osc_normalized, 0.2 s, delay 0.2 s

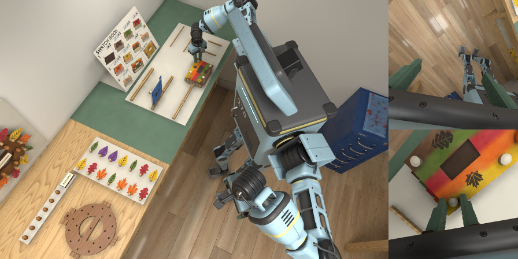R 99 -617 862, -6 16 -99, 95 32 -1, 25. L 282 320 1229, 0 0 -100, 0 -100 0, 110. Base. Camera 519 445 2120, -18 -42 -89, -96 29 6

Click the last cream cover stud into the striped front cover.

[0.000, 0.000, 0.007, 0.000, 0.000, 0.000, 0.55, 0.000, 0.000, 0.000, 0.000, 0.000, 0.000, -1.00, 0.000, 0.000, 0.000]
